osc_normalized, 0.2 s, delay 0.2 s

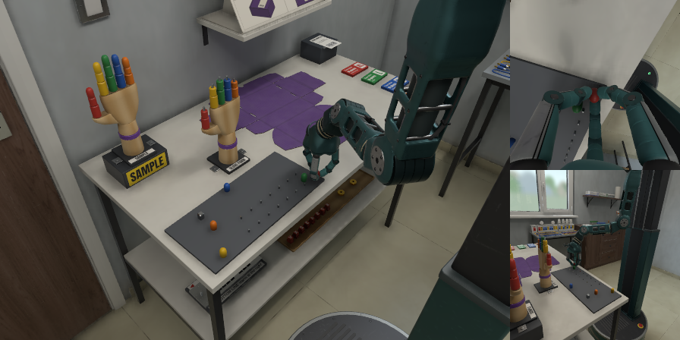R 380 -150 31, 0 0 -100, -100 9 0, 11, tips 0 -15 152, 11 6 152, -12 7 152. Base. Camera -147 542 790, 57 -49 -66, -66 -75 -1

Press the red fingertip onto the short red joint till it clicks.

[0.095, 0.128, 0.218, -0.001, -0.003, 0.185, 0.75, 0.000, 0.000, 0.000, 0.000, 0.000, 0.000, 0.000, 0.000, 0.000, 0.000, 0.000, 0.000]
